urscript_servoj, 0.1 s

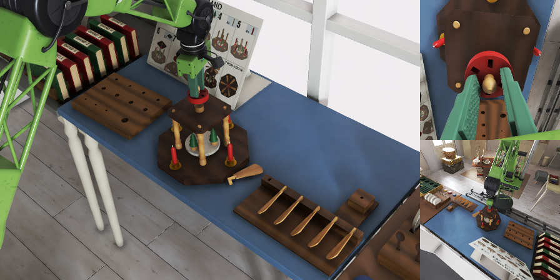R joints -1 36 91 -1 54 -101, 894 11 985, -2 -2 -100, -97 -23 3, 26. Torso joints 557. Base. Camera -18 -807 1950, 55 48 -68, 61 -79 -6
servoj([-0.0184, 0.6324, 1.5849, -0.0215, 0.9486, -1.7694])
rq_move(190)
set_torso([0.557])
set_base([0.000, 0.000, 0.0000])

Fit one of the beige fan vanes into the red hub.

servoj([-0.0175, 0.6189, 1.5687, -0.0209, 0.9779, -1.7667])
set_base([0.000, 0.000, 0.0004])
